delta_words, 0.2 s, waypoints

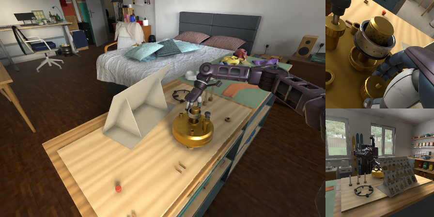R 149 458 621, 10 98 -14, -82 0 -58, 29, tips 13 18 104, 20 60 106, 6 60 106, -8 34 53, -18 33 48. Base. Camera 573, -1 58 82, 100 1 0

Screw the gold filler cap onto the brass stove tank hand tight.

R right 0 cw 35 close 14t501515497i499491498m499491497r500500498l501500497 B500500500
